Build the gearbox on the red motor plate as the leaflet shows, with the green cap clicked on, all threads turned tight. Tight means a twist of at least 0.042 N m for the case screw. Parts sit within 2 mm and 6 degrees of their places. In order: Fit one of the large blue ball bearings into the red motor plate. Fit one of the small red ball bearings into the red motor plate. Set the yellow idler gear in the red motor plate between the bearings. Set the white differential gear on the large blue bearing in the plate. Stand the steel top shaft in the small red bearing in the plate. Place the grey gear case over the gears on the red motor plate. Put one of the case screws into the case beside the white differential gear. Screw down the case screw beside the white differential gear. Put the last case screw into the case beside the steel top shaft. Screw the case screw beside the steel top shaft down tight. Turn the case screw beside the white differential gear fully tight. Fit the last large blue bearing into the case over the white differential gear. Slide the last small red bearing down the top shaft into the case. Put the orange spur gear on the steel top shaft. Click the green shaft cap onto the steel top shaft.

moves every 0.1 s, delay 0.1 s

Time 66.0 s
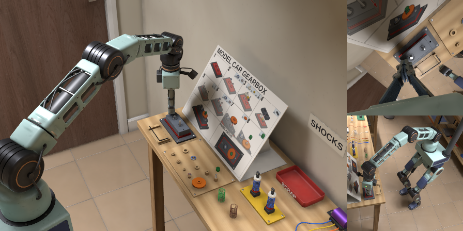C539 R490764588500600499520499402000e446666518

R500502500500456500500
R500505500500483500500
R499507500500513500500
R499506500500537500500
R499506500500552500500
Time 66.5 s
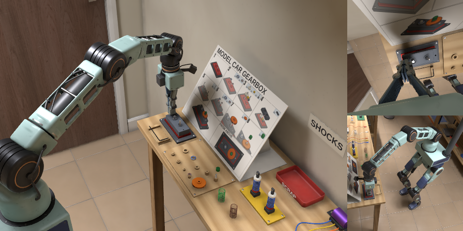C539 R490764588501600500531500405000e446666517

R499506500500558501500
R500506500500560501500
R500506500499559500500
R500506500499559500500
R500506500499560500500
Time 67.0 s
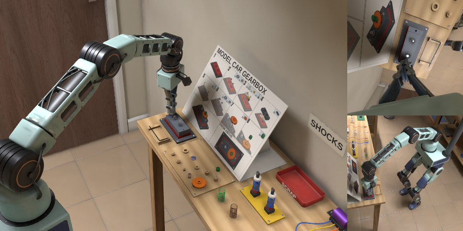C539 R490764588500600500431500428000e442666520

R500506500500559500500e489503509
R500506500500560500500
R500506500499559500500
R500506500499559500500
R500506500500560500500
